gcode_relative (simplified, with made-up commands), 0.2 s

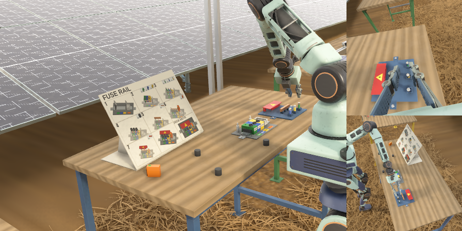R 419 -540 954, 14 -68 -72, -98 -19 0, 28. Base. Camera -370 1098 1491, 65 -69 -32, -74 -66 -8

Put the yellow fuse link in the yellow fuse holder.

G91 G1 X-0.9 Y0.1 Z-5.0
